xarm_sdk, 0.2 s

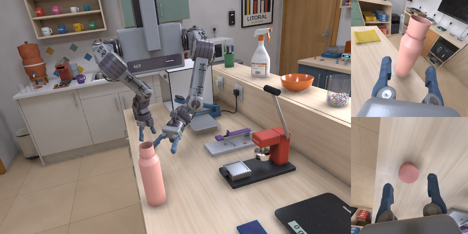R 158 -103 77, 0 1 -100, -60 80 0, 72. L 468 -71 171, 69 -64 -32, -68 -73 1, 72. Base. Camera 1194 -152 605, -90 17 -40, 24 96 -12
right.set_servo_cartesian([157.9, -102.9, 76.5, 179.7, 0.1, -143.3])
right.set_gripper_position(850)
left.set_servo_cartesian([467.6, -71.0, 171.3, 179.0, -71.3, -41.9])
left.set_gripper_position(850)
base.move(0.0, 0.0, 0.0)

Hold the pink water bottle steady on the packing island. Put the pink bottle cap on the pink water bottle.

right.set_servo_cartesian([159.1, -103.7, 68.5, 179.7, 0.1, -143.3])
left.set_servo_cartesian([474.9, -77.9, 167.3, 178.7, -71.4, -41.6])
base.move(0.0, -0.2, 0.0)
